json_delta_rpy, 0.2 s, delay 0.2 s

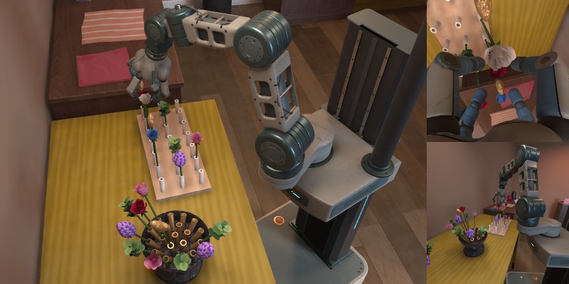R 374 -381 1047, 11 -35 -93, 29 -88 37, 62, tips 0 -41 158, 40 0 157, 0 40 157, -41 0 157. Base. Camera 771 571 1847, -39 -58 -71, -83 56 0

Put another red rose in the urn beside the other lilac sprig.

{"arm": {"position": {"x": 1.6, "y": -5.8, "z": -15.6}, "grip": 0.23, "thumb": {"thumb_x": 0.0, "thumb_y": 8.4, "thumb_z": 0.0}, "index": {"index_x": -7.0, "index_y": 0.0, "index_z": 0.0}, "middle": {"middle_x": 0.0, "middle_y": -6.0, "middle_z": 0.0}, "ring": {"ring_x": 6.0, "ring_y": 0.0, "ring_z": 0.0}}}
